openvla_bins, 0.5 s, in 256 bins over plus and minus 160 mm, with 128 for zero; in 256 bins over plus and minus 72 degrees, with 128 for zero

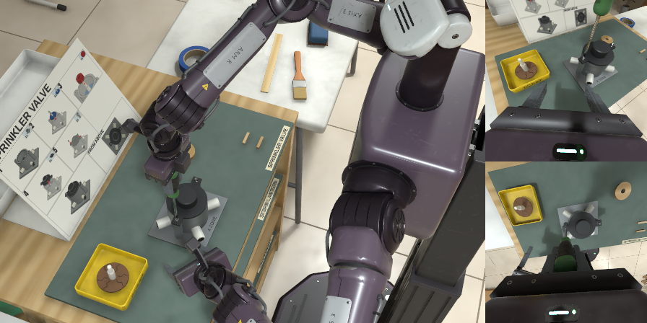R -152 46 1410, 2 59 81, 42 -74 53, 29. L -126 218 1444, -45 -13 88, 82 -46 35, 76. Base. Camera 1434, 1 -58 -81

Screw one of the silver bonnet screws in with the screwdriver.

128 126 129 129 70 47 1 128 128 128 128 128 128 175 128 128 128
